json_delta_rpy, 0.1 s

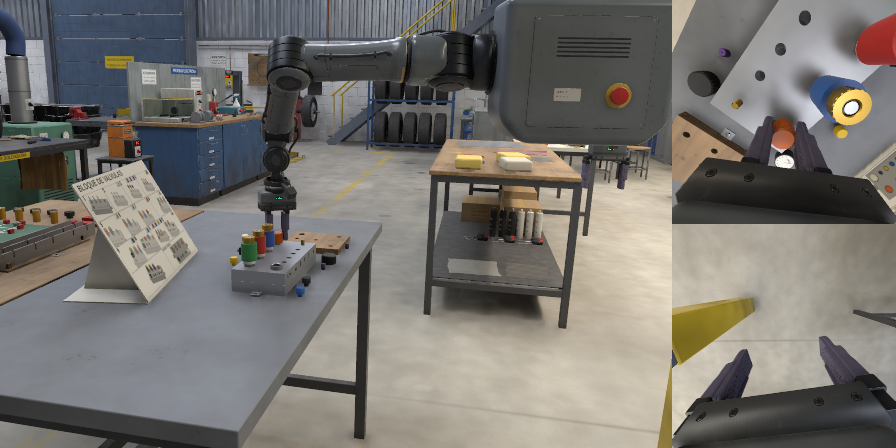R 518 -289 205, 0 0 -100, 0 100 0, 94. L 276 651 82, 0 0 -100, -36 93 0, 31. Base. Camera -1269 420 485, 97 5 -23, 5 -100 2

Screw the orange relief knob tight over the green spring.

{"left": {"position": {"x": 0.4, "y": 0.9, "z": -0.1}, "rotation": {"roll": -0.1, "pitch": 0.0, "yaw": -12.5}, "grip": 0.22}}
